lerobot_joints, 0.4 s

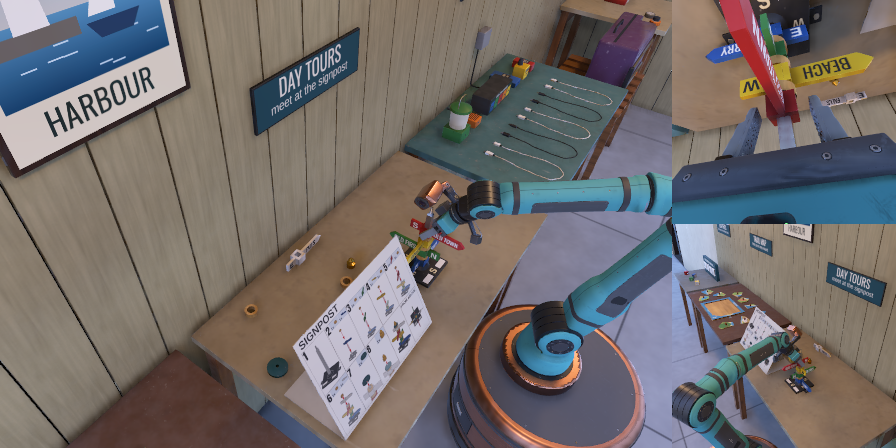R joints -29 -25 126 -21 49 38, 480 166 172, 57 1 -82, -1 100 0, 60. Base. Camera 78 1174 1203, 43 -58 -70, -79 -61 2
{"j1.pos": -29.4, "j2.pos": -25.4, "j3.pos": 126.4, "j4.pos": -21.2, "j5.pos": 49.4, "j6.pos": 38.5, "grip.pos": 54, "forward.pos": 0.0, "left.pos": 0.0, "turn_left.pos": 0.0}

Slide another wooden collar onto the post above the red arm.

{"j1.pos": -28.2, "j2.pos": -27.3, "j3.pos": 120.7, "j4.pos": -14.4, "j5.pos": 56.2, "j6.pos": 27.4, "grip.pos": 54, "forward.pos": 0.1, "left.pos": 0.0, "turn_left.pos": 0.0}
